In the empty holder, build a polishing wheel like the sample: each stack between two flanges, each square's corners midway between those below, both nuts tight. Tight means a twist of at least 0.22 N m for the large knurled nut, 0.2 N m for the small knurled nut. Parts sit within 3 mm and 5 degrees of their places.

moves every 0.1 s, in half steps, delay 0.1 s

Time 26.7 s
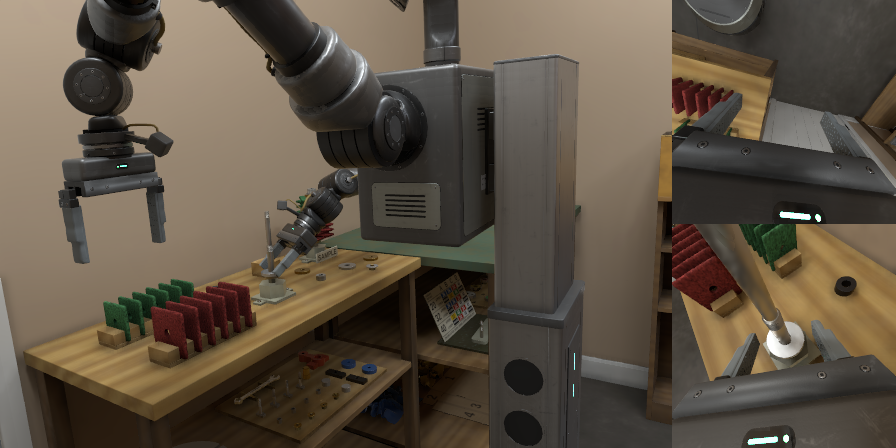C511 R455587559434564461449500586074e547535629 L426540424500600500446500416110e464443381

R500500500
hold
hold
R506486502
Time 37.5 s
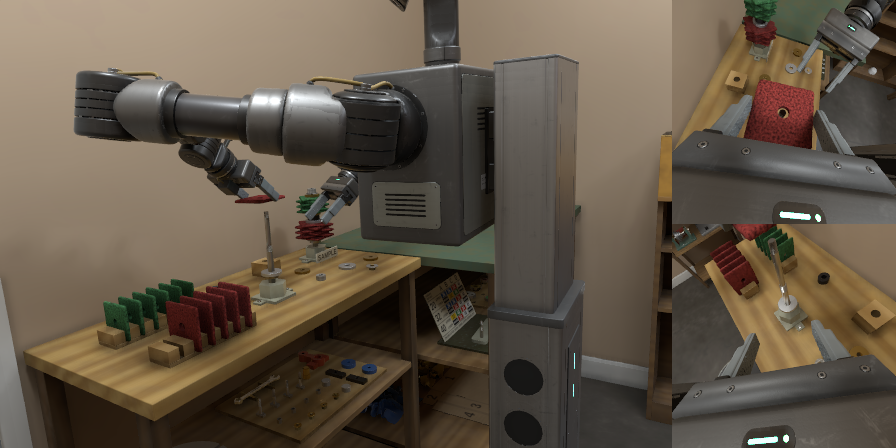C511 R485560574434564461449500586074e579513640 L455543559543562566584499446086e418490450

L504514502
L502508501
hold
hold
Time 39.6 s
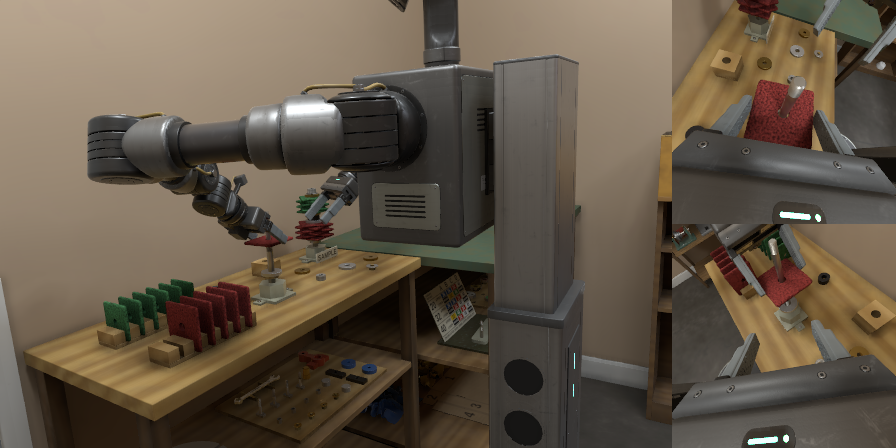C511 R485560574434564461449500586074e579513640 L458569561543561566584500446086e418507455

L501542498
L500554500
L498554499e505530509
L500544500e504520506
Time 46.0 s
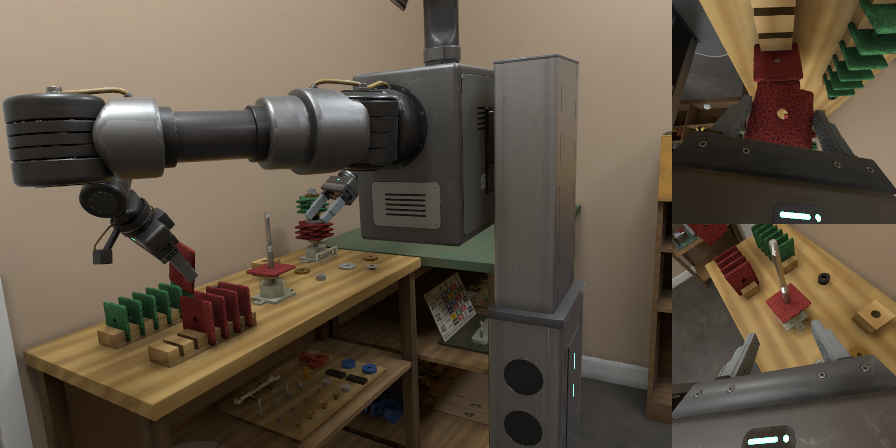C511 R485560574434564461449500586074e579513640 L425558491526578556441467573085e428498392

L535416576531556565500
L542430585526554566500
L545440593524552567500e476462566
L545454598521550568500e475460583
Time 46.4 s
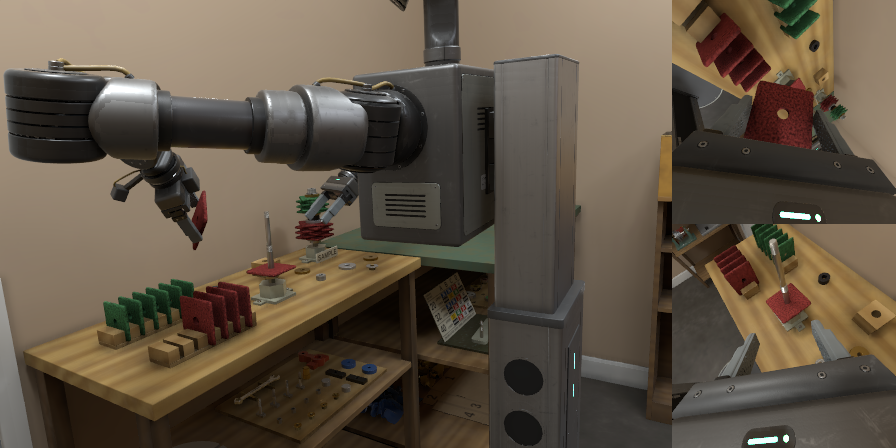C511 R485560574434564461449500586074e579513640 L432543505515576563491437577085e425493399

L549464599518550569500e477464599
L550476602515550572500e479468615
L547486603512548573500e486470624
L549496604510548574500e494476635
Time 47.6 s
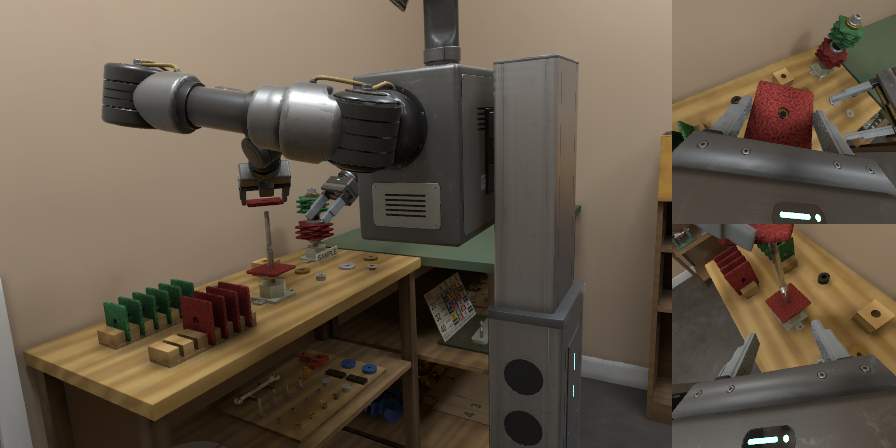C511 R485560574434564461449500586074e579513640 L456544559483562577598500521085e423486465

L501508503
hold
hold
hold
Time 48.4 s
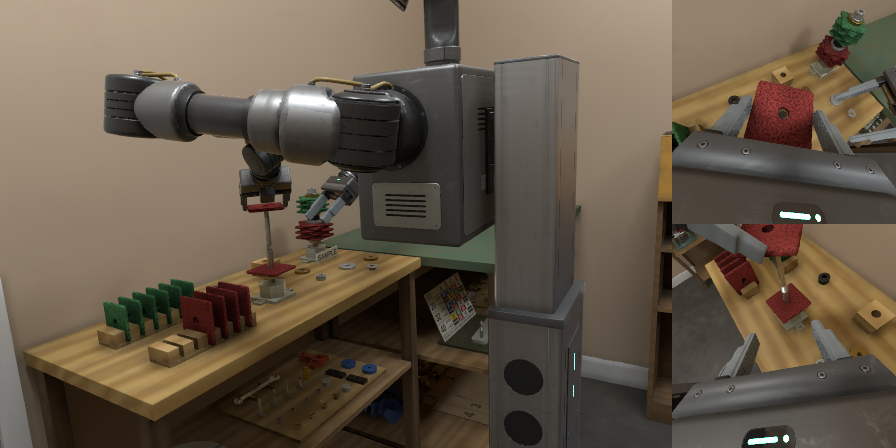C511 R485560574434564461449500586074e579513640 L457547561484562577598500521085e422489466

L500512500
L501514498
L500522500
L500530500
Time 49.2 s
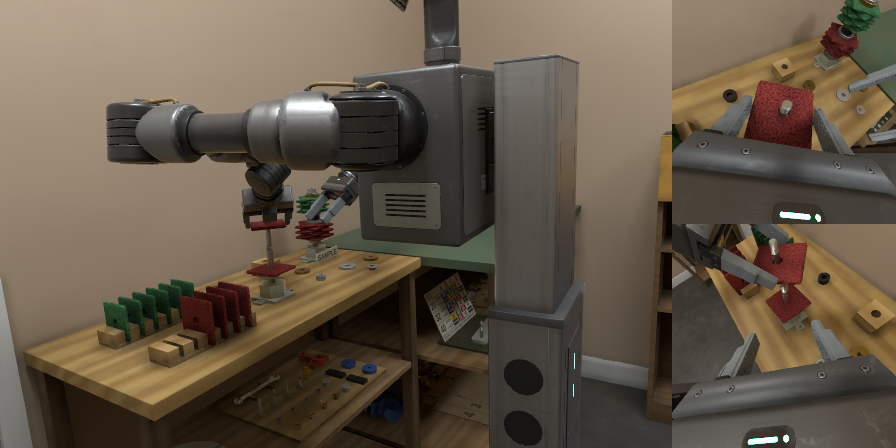C511 R485560574434564461449500586074e579513640 L457560562484562577598500521085e421502466

L501548498
L502534501
L502534501
L500542500
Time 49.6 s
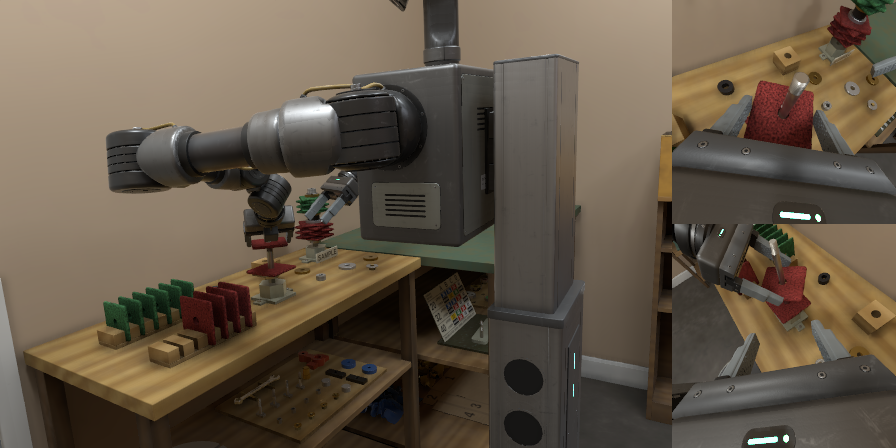C511 R485560574434564461449500586074e579513640 L457570561484562577598500521085e421512465

L499548497
L501548498
L500536500
L500522500500500500525
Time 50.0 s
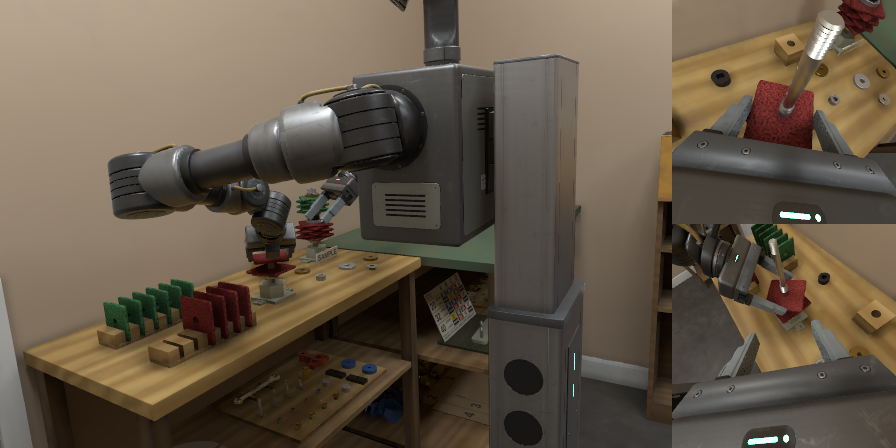C511 R485560574434564461449500586074e579513640 L457580561484562577598500521085e422522462

L500512500
L501508498
hold
L500500500
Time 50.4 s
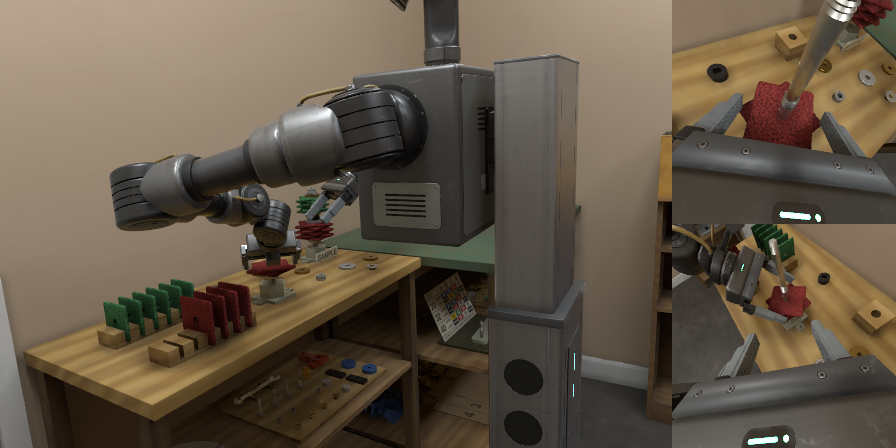C511 R485560574434564461449500586074e579513640 L457584561484562577598500521110e422526461

hold
hold
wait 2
L502484494
R501498498500500500536 L502466486501498494500
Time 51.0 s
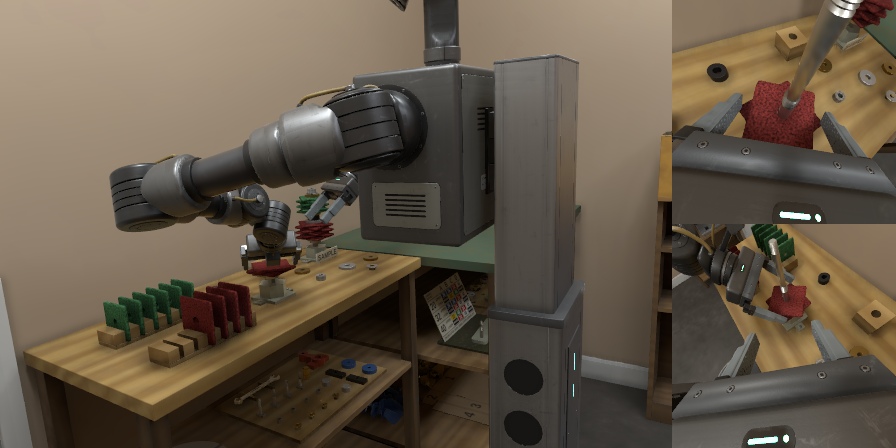C511 R485560574434564461449500586074e579513640 L457584561484562577598500521110e422526461

R497484497499502497500 L495446467502486475500e482450475
R493472491494508493500 L489434445503476451500e477434447
R480466470476522479500 L479438428502466434500e477442416
R465470450459540465500 L471450416498458423500e481454396
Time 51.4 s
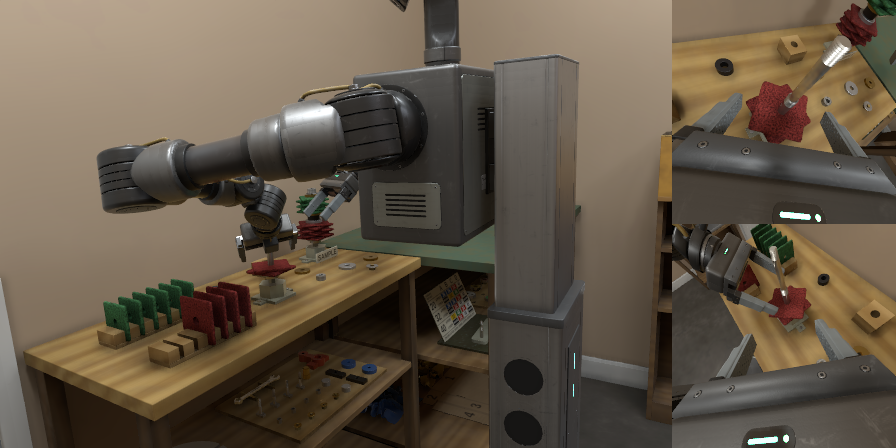C511 R485557573434565461452503587090e577511641 L456573555488563577594481530110e419516455

R454482439452552455500 L463464408496456418500e491464379
R452498434447558451500 L460476406492454418500
R451506431448562449500e384472465 L458482406489454419500
R451510431449564447500 L456488405486452420500
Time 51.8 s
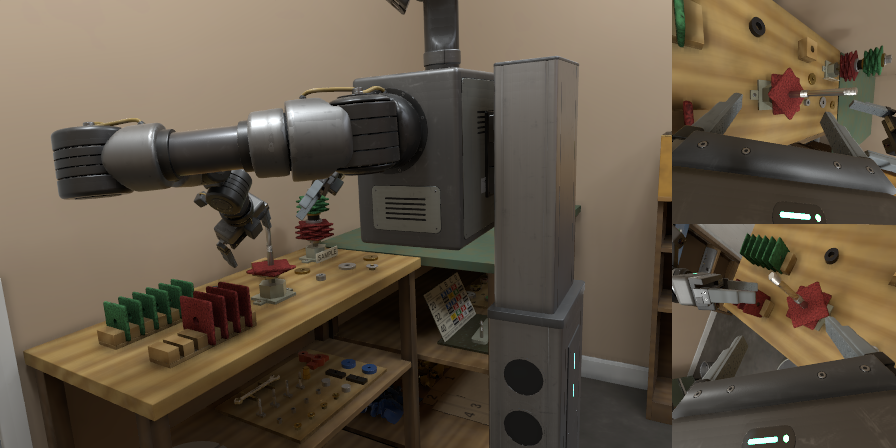C511 R474553559443571459499549587110e549503635 L447564533504568573547434559110e417507423

R453518432450566448500 L455500402482452420500
R453526432453568447500 L455510402479452421500
R451526431456570446500 L452512405476452424500
R452528434459570448500 L453518408473452427500
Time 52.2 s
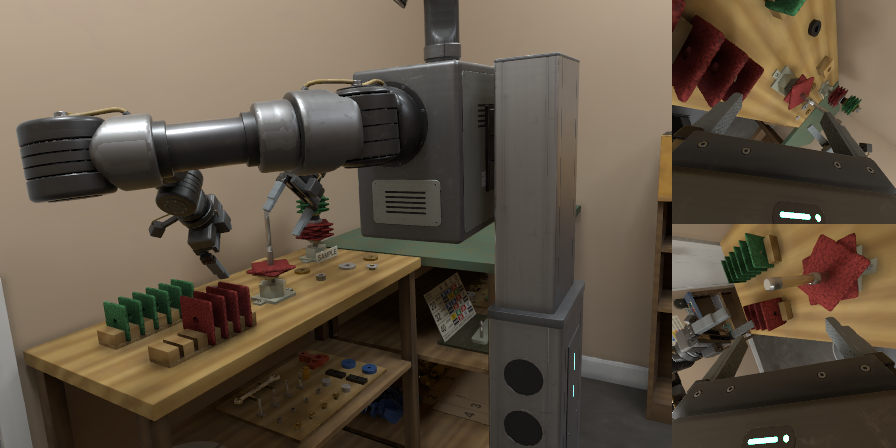C511 R464558544452578459558563551110e527502623 L438564512520570568481434573110e424507401

R454532435461572448500 L455524411468450427500
R456534435461572448500 L458532415465452429500
R459538439466574448500e435524433 L464546426466456437500
R459544443468574447500e440526431 L471556440468462447500
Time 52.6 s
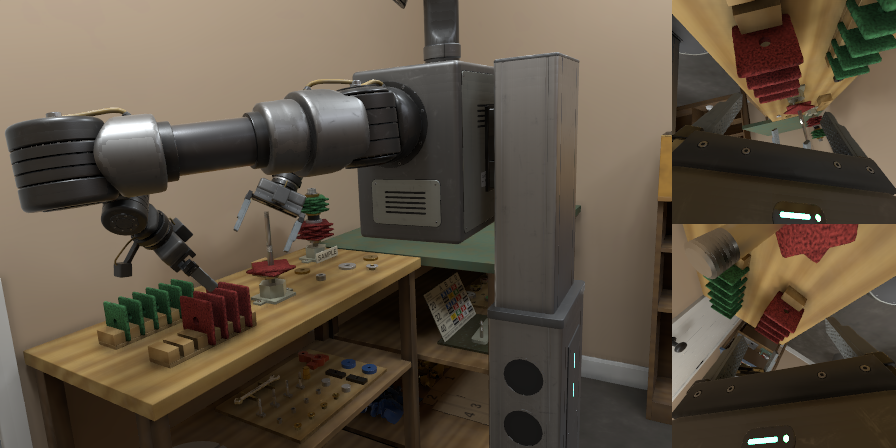C511 R455564531461582459590543502110e514506612 L429569495533571562434470569110e427507393

R462552447473570451500e449534432 L486552466479476467500e498512504
R466554453478560460500 L499540493492492488500
R479548467487538475500 L504526506
R490538483493516491500 L506516507498500499500
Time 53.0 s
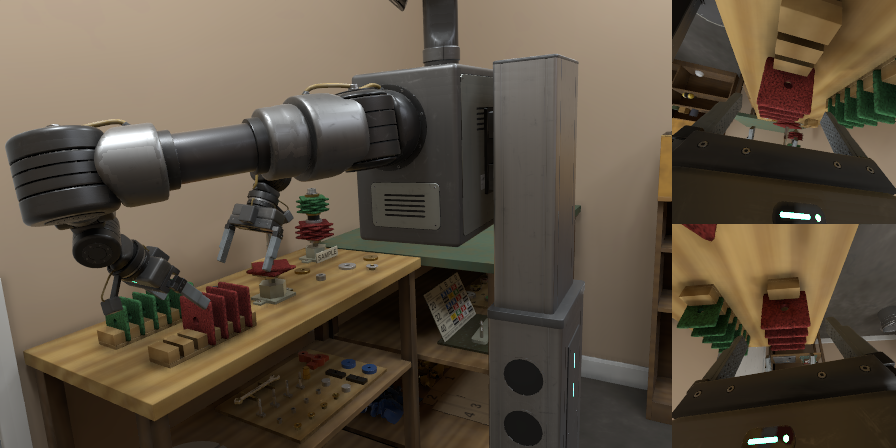C511 R446576518472587459585502447110e502515595 L426581487540570558418500557110e427511394

R497524492
R498514499 L502502501
R498506499502500501500
hold
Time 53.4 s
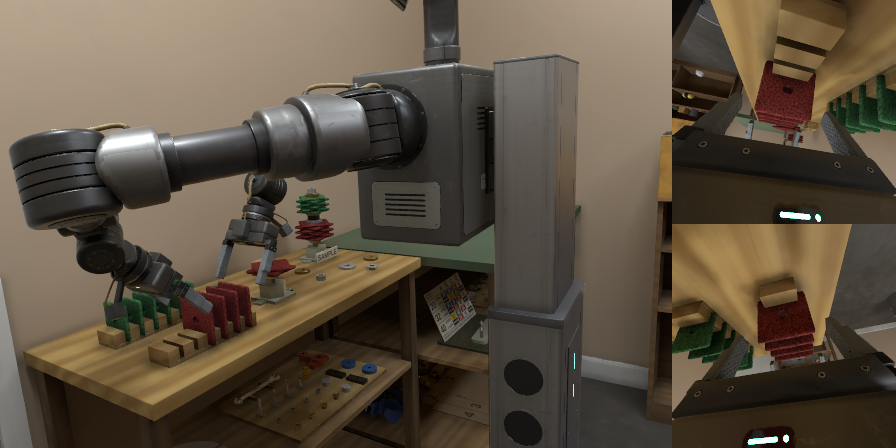C511 R445581517472586458582500443110e502518594 L426582488541571558418501557110e427512394

R500500500
hold
hold
hold
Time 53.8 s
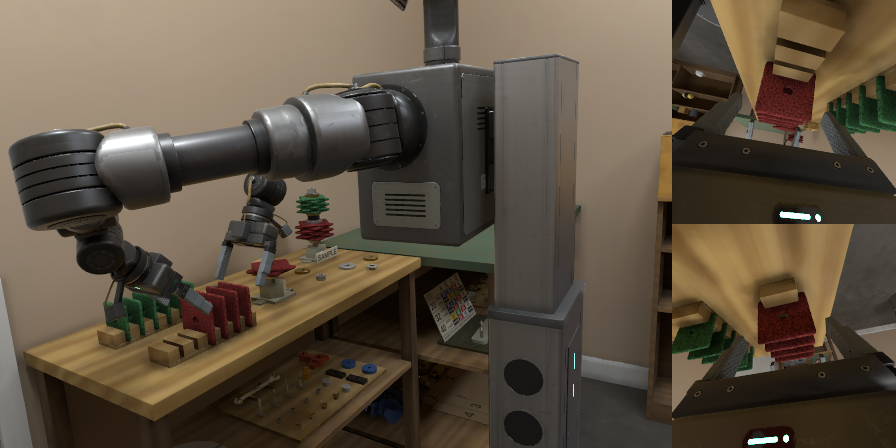C511 R445581517472587459582500443110e501518594 L426582488540571558418501557110e427512394

R496526494
R494552489
R494552489
R495536491
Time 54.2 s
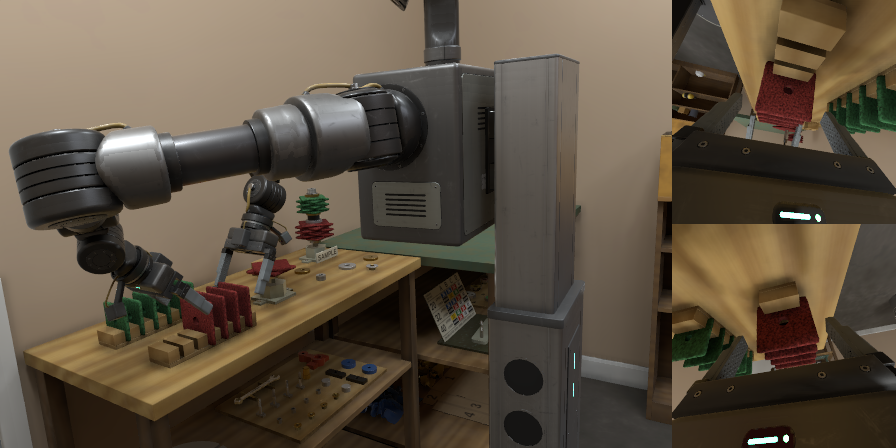C511 R444587516472587459582500443110e501521592 L426582488540571558418501557110e427512394

R496522494
R499514497500500500475
R500508500
R500504500
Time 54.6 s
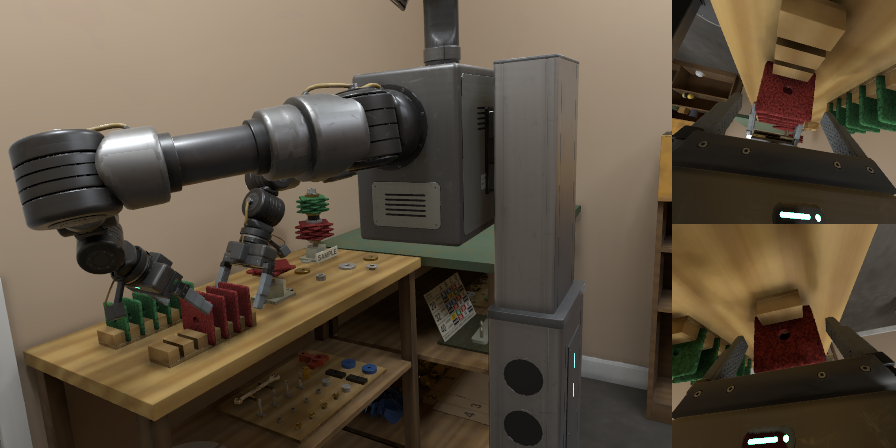C511 R443593514472587459582500443110e501525590 L426582488540571558418501557110e427512394

hold
hold
hold
hold
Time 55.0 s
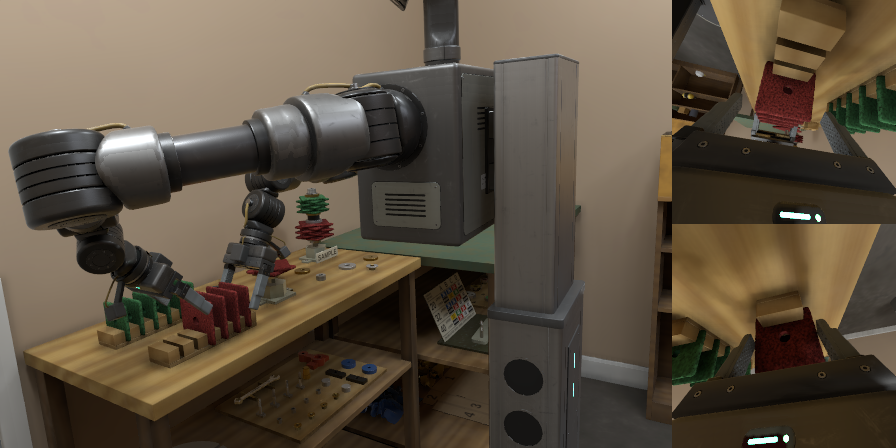C511 R443593514472587459582500443085e501526590 L426582488540571558418501557110e427512394

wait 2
R500484500
R500464500
R500432500e492448508
R500406500500494504500
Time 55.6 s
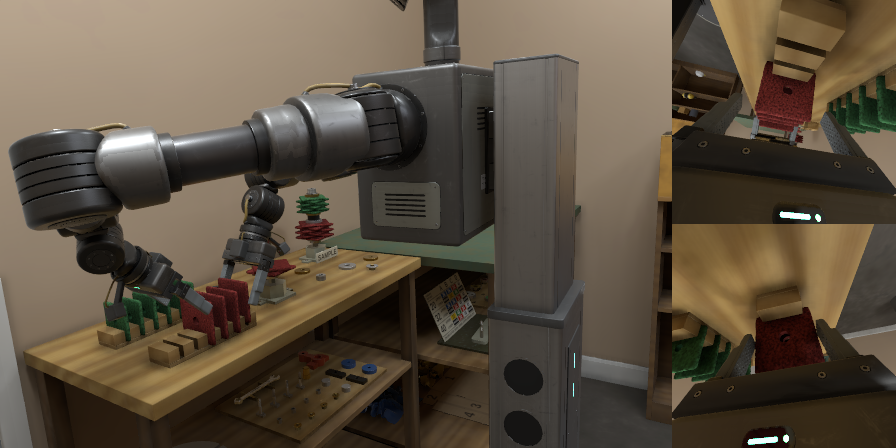C511 R443588514472587459582500443085e500520591 L426582488541571558418501557110e427512394

R501386503505470518500
R503384508510446533500
R503388512514430543500
R505396518516424548500
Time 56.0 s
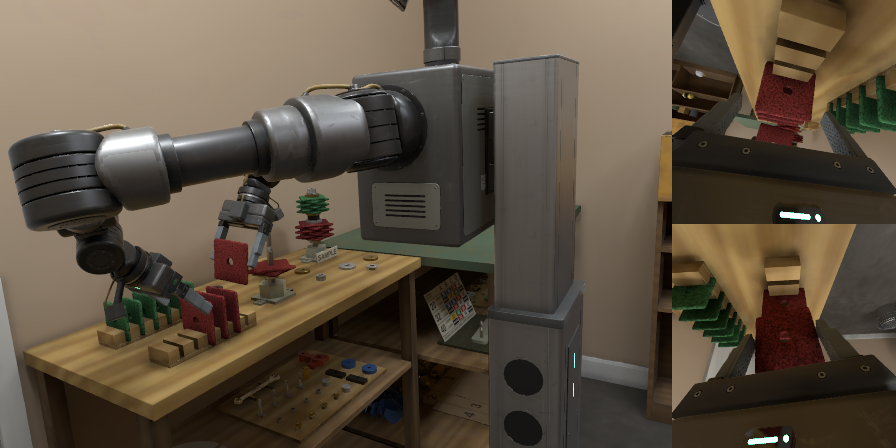C511 R443567515469584456592514462085e501508595 L426582488541571558418501557110e427512394

R507400525516424553500
R508404532518426555500
R511410540521428557500e548446551
R516420548521430557500e554450552
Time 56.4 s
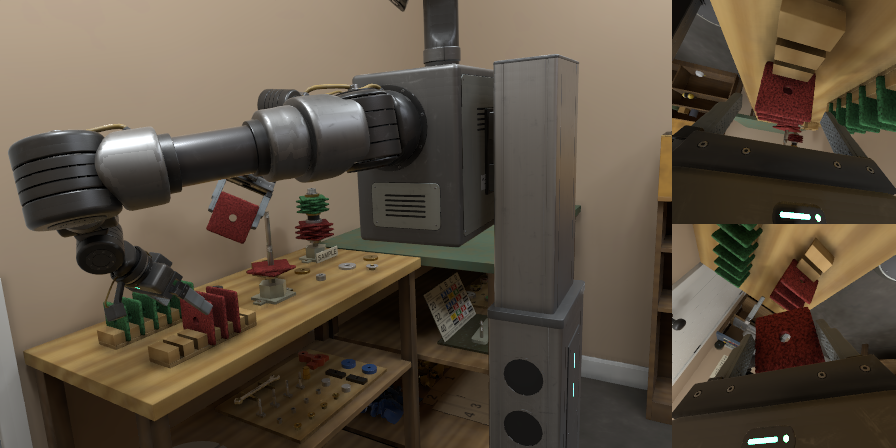C511 R445545520465578448584551519085e508494604 L426582488541571558418501557110e427512394

R519428558522430560500
R519438567523432562500
R521454572523434562500
R523468578524436565500
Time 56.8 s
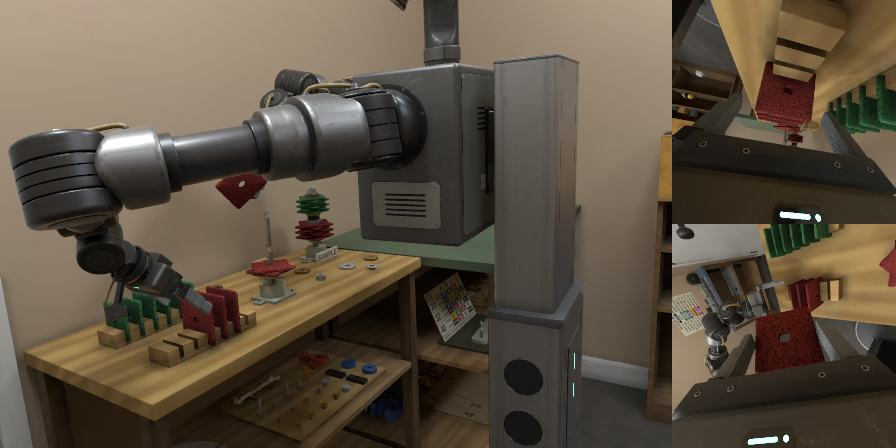C511 R449529532460570441534571562085e521486616 L426582488541571558418501557110e427512394

R526486581525438568500
R526502581527440568500
R523520578528442571500
R520536570528444571500e566532535
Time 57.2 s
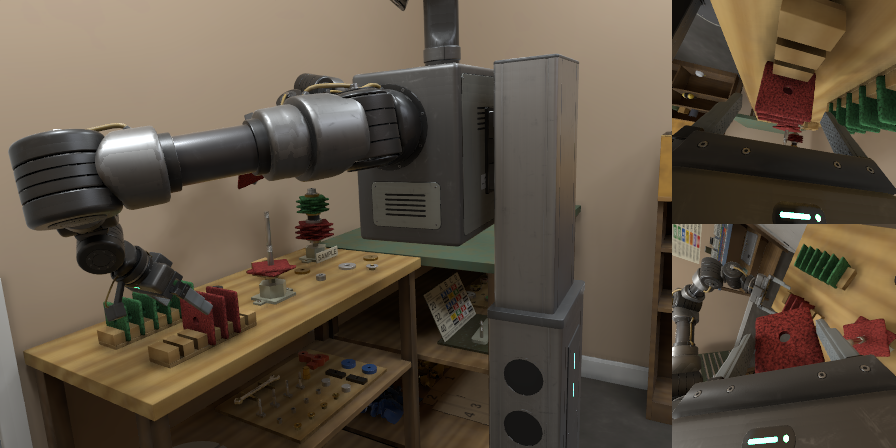C511 R454525549457561434467558575085e538488629 L426582488540571558418501557110e427512394

R517554557528448571500
R512566542527454568500
R505566518519468547500
R498558499511484524500
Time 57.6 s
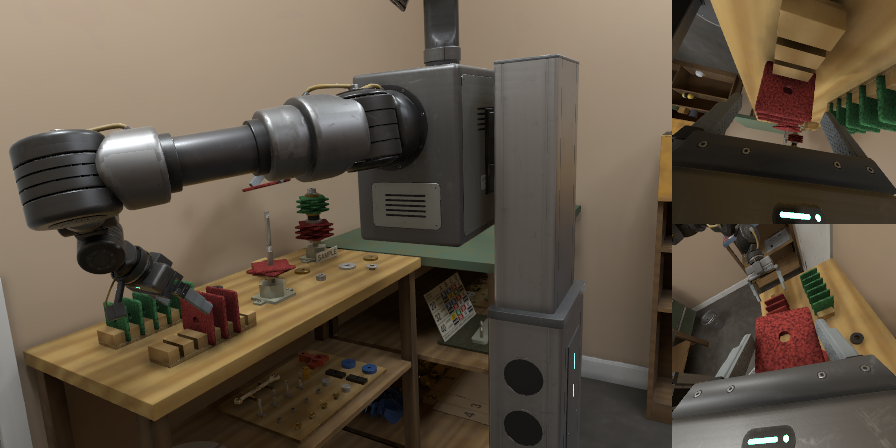C511 R457536562454552428421512560085e550498635 L426582488540571558418501557110e427512394

R494540489505494509500
R496524489
R499512493
R500506496
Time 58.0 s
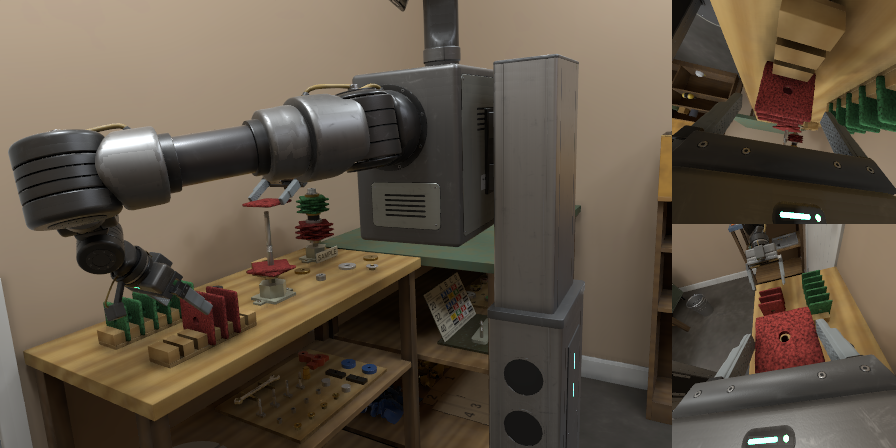C511 R457545561454550427416500554085e549503635 L426582488540571558418501557110e427512394

hold
hold
R500500500
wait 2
R500504496
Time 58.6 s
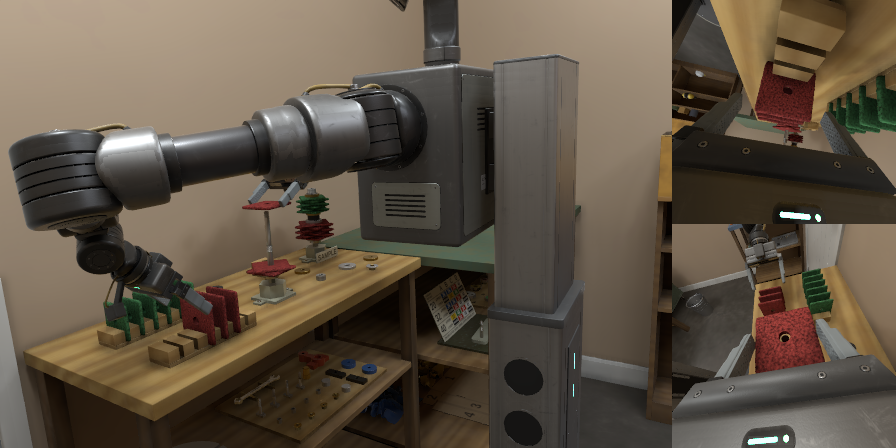C511 R457546561454550427416501554085e549504635 L426582488540571558418501557110e427512394

R498508490
R498510490
R500510496
R500512500
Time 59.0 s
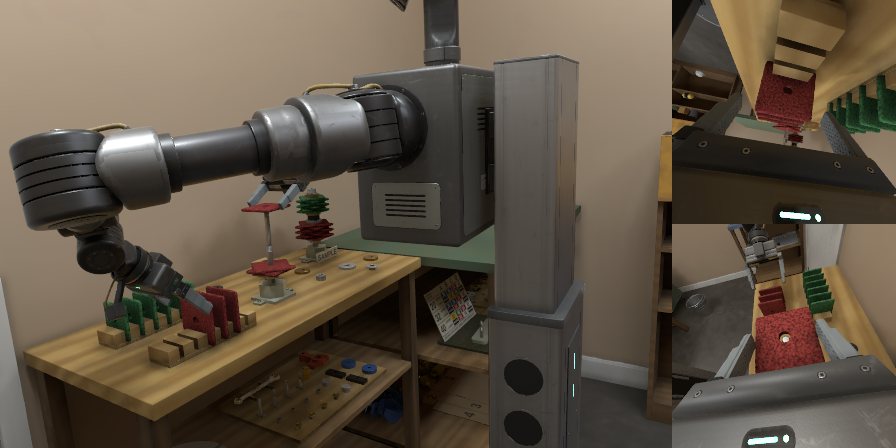C511 R456548559454550427416501554085e548505634 L426582488540571558418501557110e427512394

R502514501
R502520501
R500530500
R500544500
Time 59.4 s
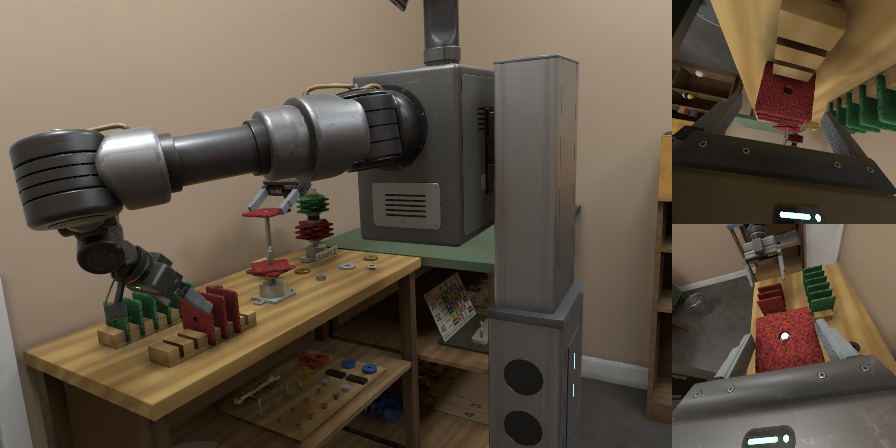C511 R457551559454550427416500554085e548507634 L426582488540571558418501557110e427512394

R500556500
R500562500
R500560500
R500546500e495518496
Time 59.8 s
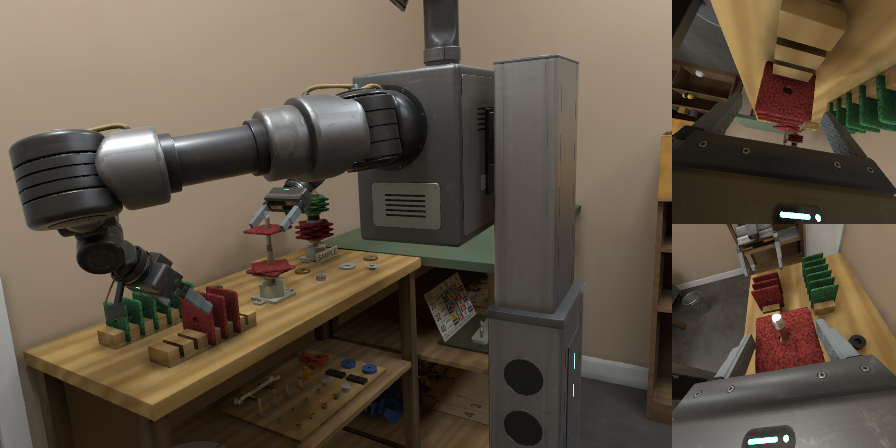C511 R456564559454550427416501554085e547515633 L426582488540571558418501557110e427512394

R500534500
R500532500
R502538501
R502544501
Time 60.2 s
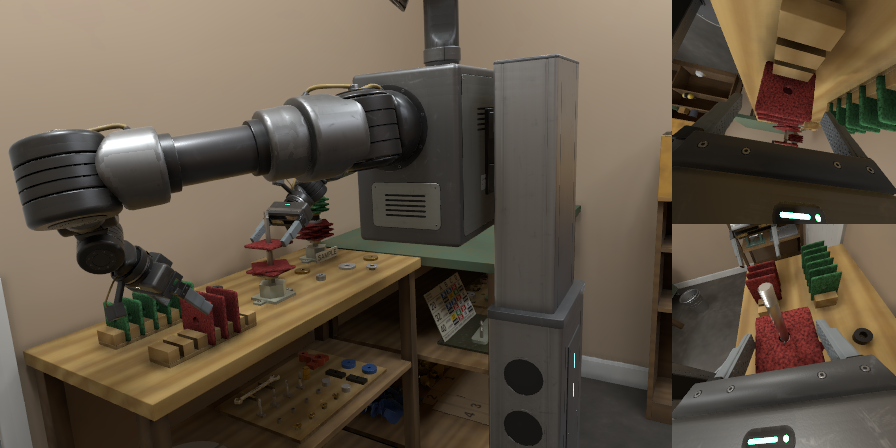C511 R456571559454550427416500554086e546518633 L426582488540571558418501557110e427512394

R502542501
R500532500
R500518500501500503525
R500512500
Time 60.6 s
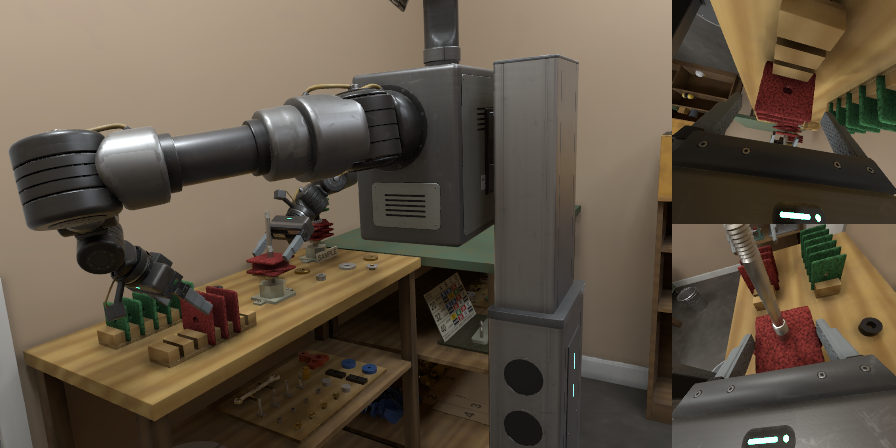C511 R456579559454550427416501554085e545523632 L426582488540571558418501557110e427512394

R500506500500500500500
R500504500
hold
hold
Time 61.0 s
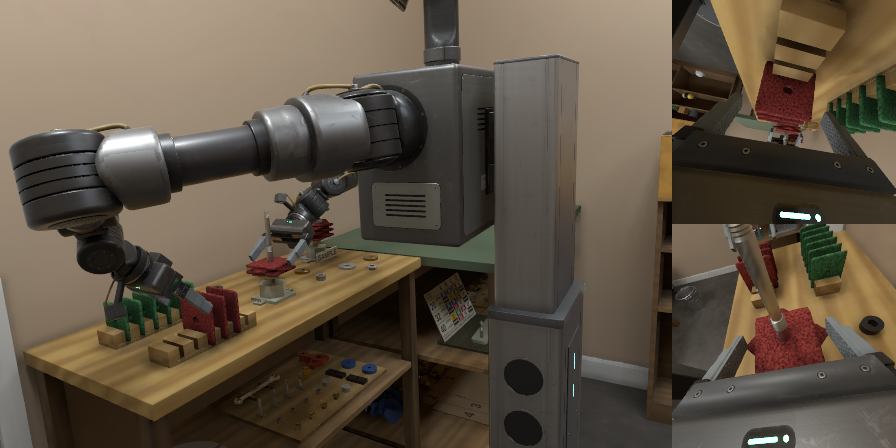C511 R456581559453550427416500554110e545524631 L426582488540571558418501557110e427512394

hold
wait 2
R503486503 L504526511
R509468510 L509548519
R518444525 L509548519
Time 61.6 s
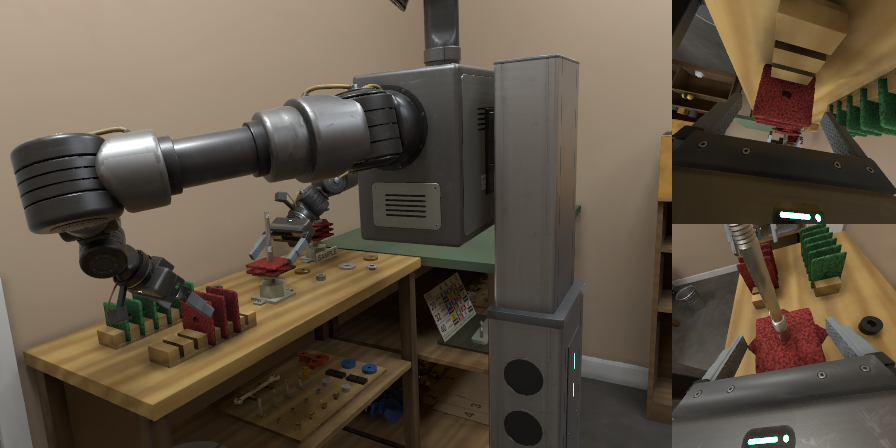C511 R457578560453550427416500554110e547522632 L427587490541571558418501557110e426514396

R528426542 L507536514
R542428564 L508522508
R555440580 L505512504501500503475
R555456585 L501506503
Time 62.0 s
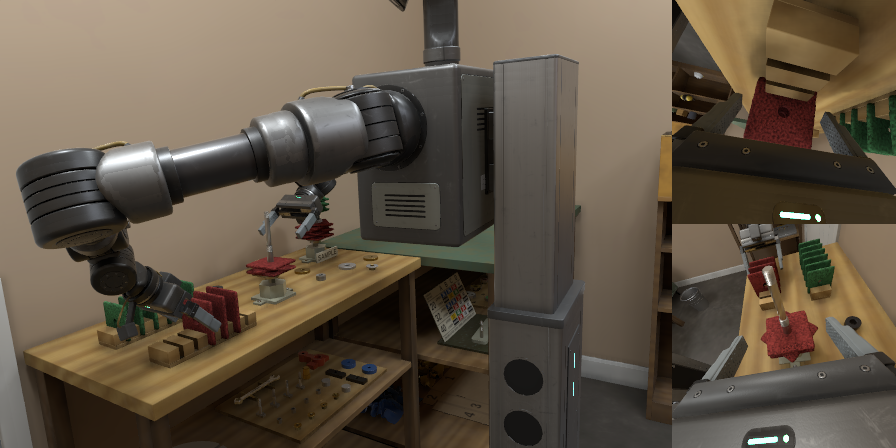C511 R464565571453550427416500554110e555514636 L428593492541571558418500557110e426517399

R549472573 L501504503500500500500
R534482552
R519488532
R509494515
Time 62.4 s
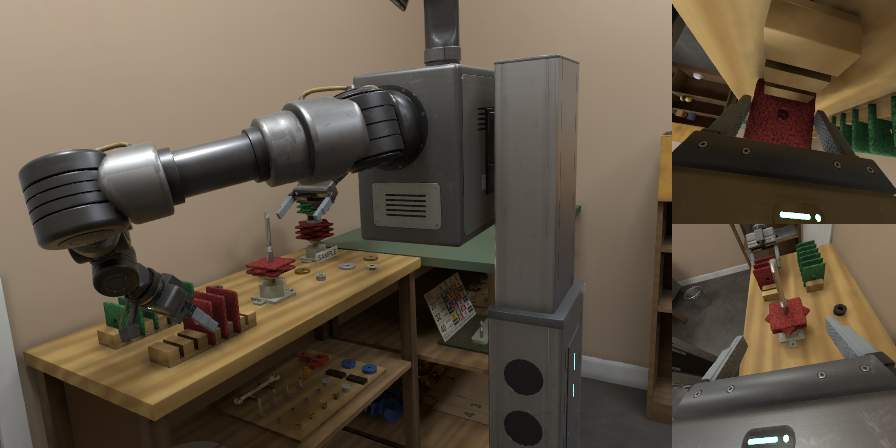C511 R473559585453550427416500554110e570508640 L428593492540571558418500557086e425518399

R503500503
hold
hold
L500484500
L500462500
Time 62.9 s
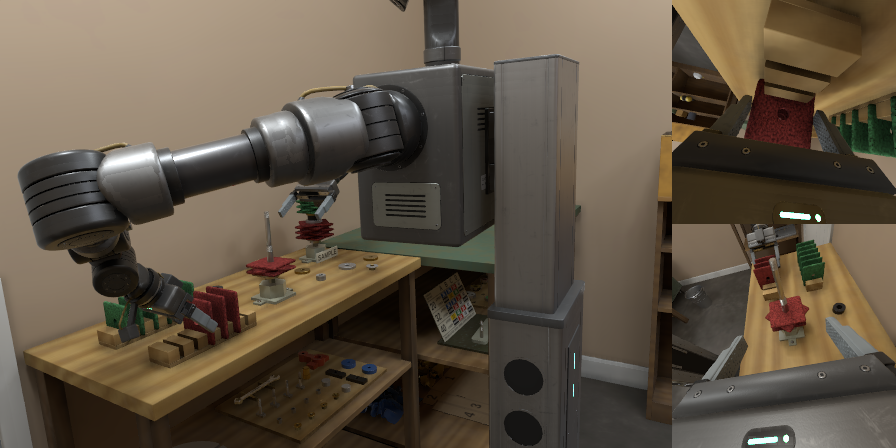C511 R474559586453550427416500554110e570508640 L428593492540571558418500557086e426518399

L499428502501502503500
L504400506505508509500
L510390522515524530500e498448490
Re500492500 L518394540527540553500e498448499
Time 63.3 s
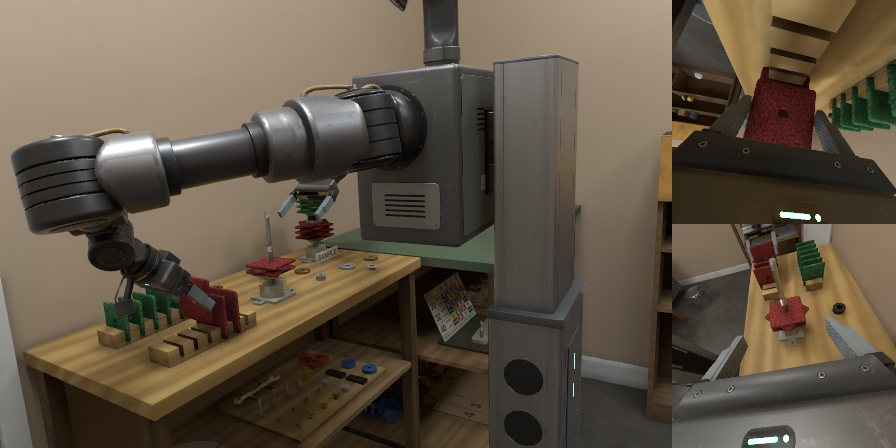C511 R474559586453550427416500554110e570508640 L428579493539571558419497559087e426512396

L521406557532550566500
L527416568531554570500
L531428574528554571500
L532434581526554572500
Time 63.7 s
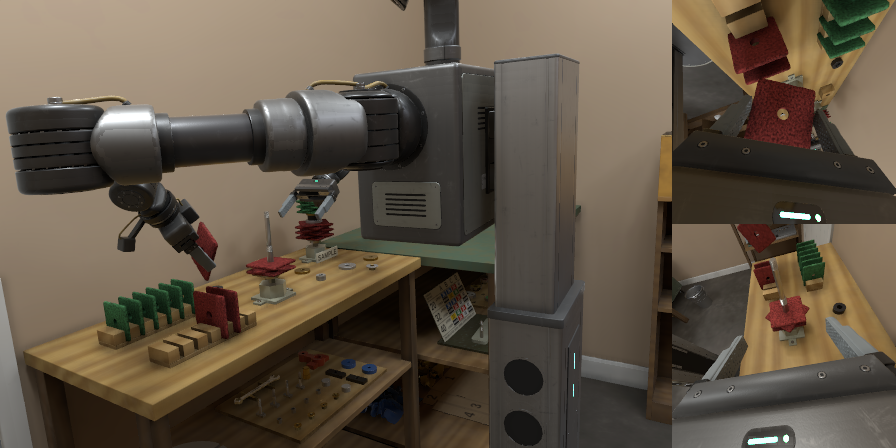C511 R474559586453550427416500554110e570507640 L434556506525574563463447577086e423500402

L536442587520554574500e476454586
L539448591518554575500e479446595
L541456592513554575500e484448608
L540462594511554576500
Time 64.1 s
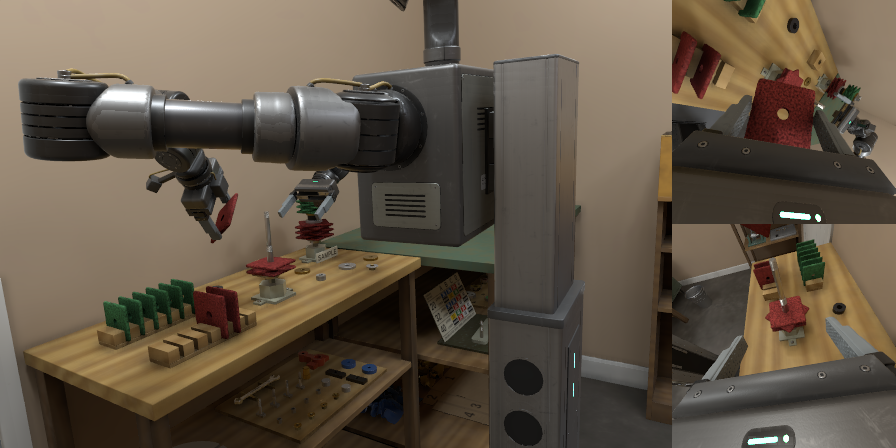C511 R474559586453550427416500554110e570508640 L441544525510574567530434569086e419490422

L541470596508554577500
L540478595504552578500
L540490594499552578500
L539502591497550573500e534462632
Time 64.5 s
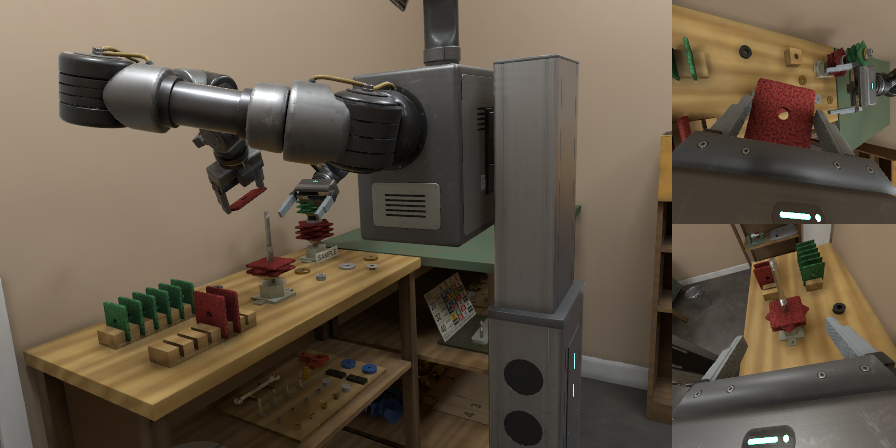C511 R474559586453550427416500554110e570508640 L450539546494573568584467543086e421480452

L532520573496536555500
L521534548497520532500
L509534524499508513500
L501526507
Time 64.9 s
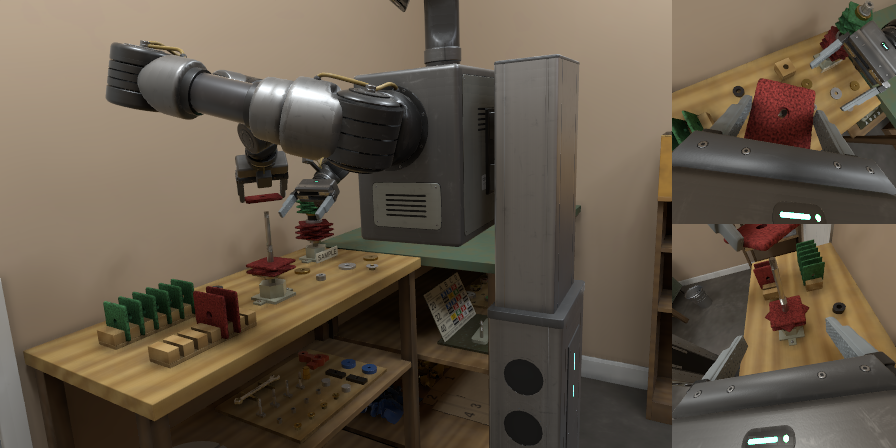C511 R474559586453550427416500554110e570508640 L456543559485571569598499522086e425479468

L500514500
L502508501
L502504501
hold
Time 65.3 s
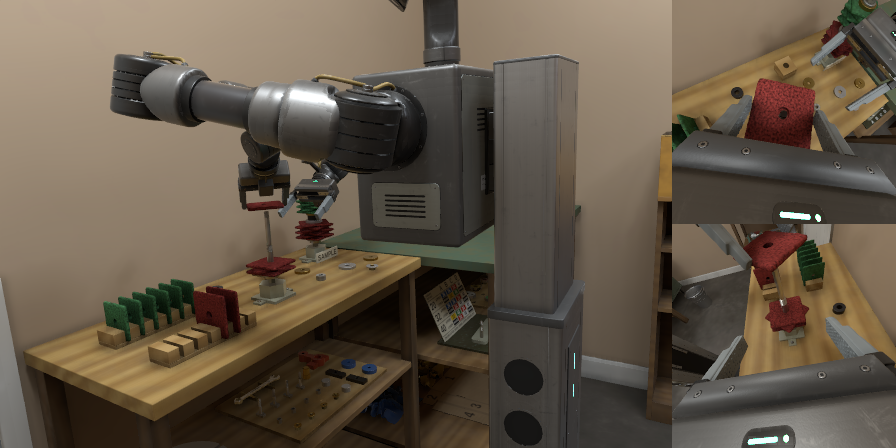C511 R474559586453550427416500554110e570508640 L456546561485571569598500521086e425482470

hold
hold
L501504503
L504510506500502500500
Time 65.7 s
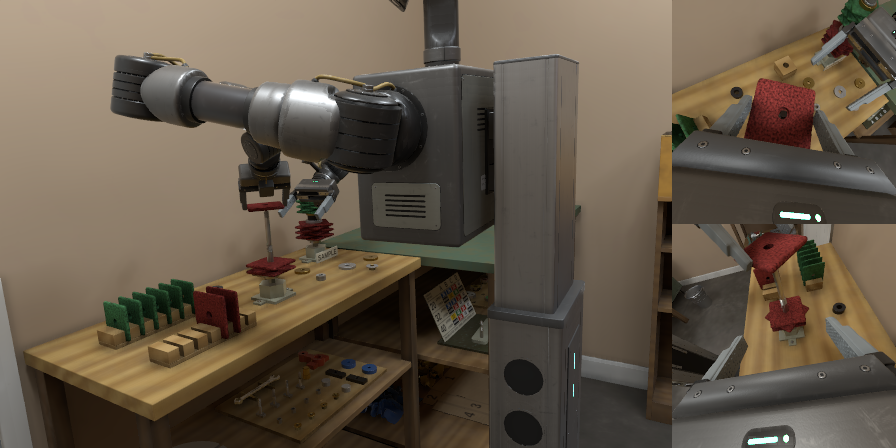C511 R474559586453550427416500554110e570508640 L456547561485571569598500521086e425482470

L504512506
L501512503
L500512500
L499514497
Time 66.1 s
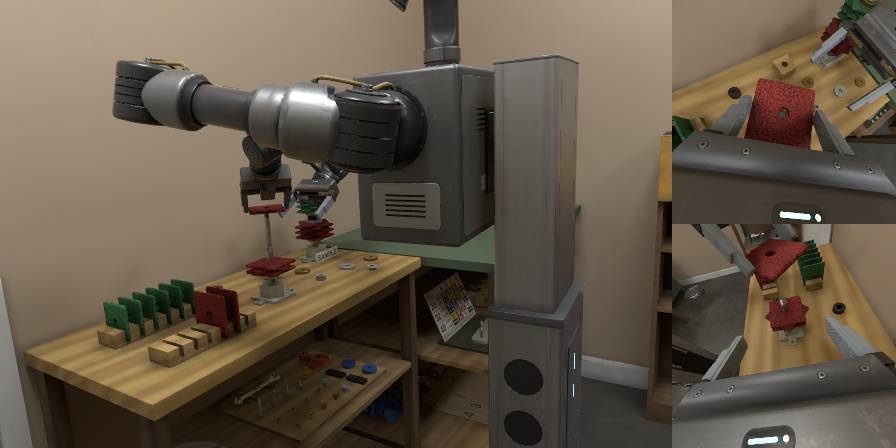C511 R474559586453550427416500554110e570508640 L457549562485571569598500521086e425484471

L501518498
L500526500
L500540500
L500552500
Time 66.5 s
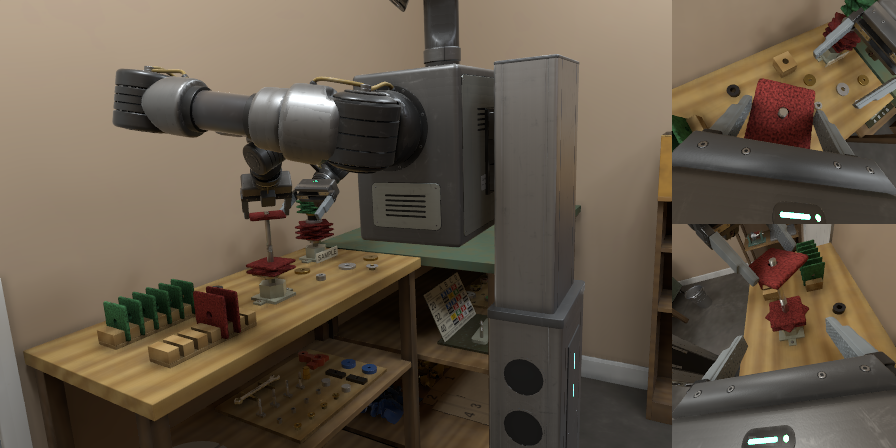C511 R474559586453550427416500554110e570508640 L457553562485571569598500521086e424488471

L500560500
L500560500
L501548498
L501536498
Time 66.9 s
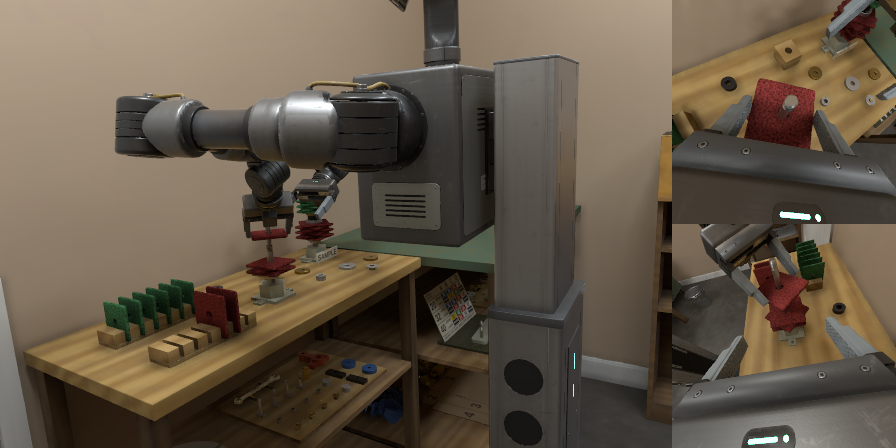C511 R474559586453550427416500554110e570508640 L457566562486571569598500521086e423499472

L500530500e499526497
L500530500e498520499
L500534500
L500536500
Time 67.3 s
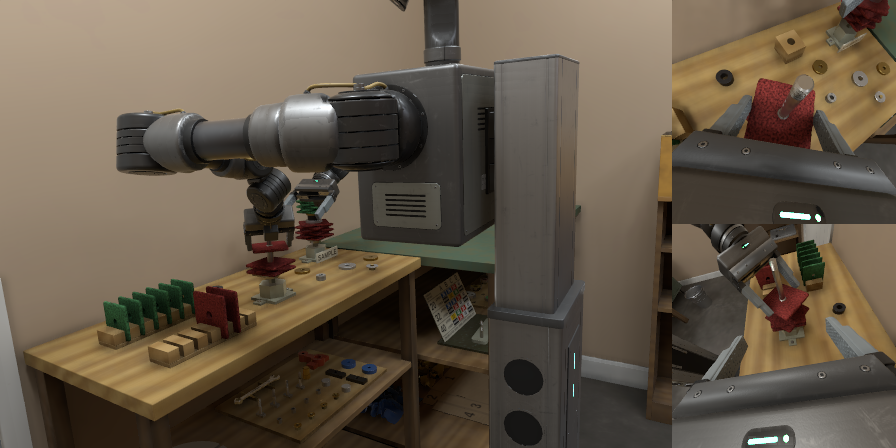C511 R474559586453550427416500554110e570507640 L457573562485571569598500521086e423505471

L500526500
L501516498500500500524
L501510498
L500506500
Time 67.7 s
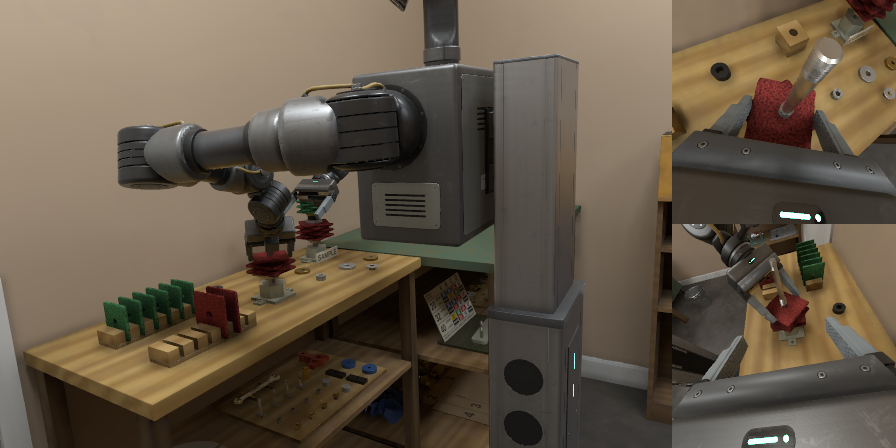C511 R474559586453550427416500554110e570507640 L457579562485571569598500521086e423511470

L500502500
hold
hold
L500500500
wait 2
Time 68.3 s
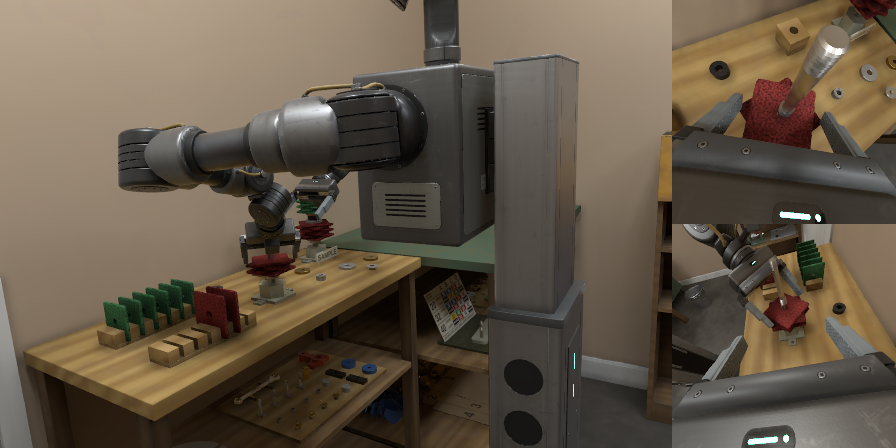C511 R474559586453550427416500554110e570507640 L457580562485571569598500521110e423512470

R500484500499502497500 L500486496
R499464497498504495500 L501468487502496494500
R498436490493512482500 L497446471504484476500
R493414480485524463500 L491432450504470456500
